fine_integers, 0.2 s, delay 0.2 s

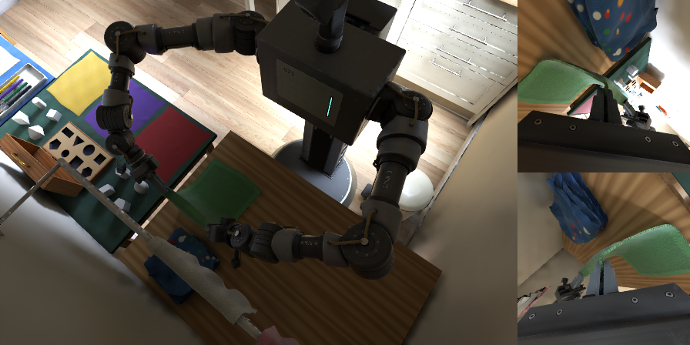R 588 -257 974, 15 72 -67, -56 -50 -66, 3. L 591 -41 975, 14 -72 -68, 55 -51 66, 3. Base. Camera 618 267 1949, -25 -28 -93, -60 79 -8
58802,-25688,97372,-21861,7624,1362,292,59106,-4146,97533,21933,7444,-1382,308,0,0,0

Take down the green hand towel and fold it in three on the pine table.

60042,-25972,93962,-22275,7481,1201,13,60383,-4466,94073,22350,7297,-1208,250,1,0,1
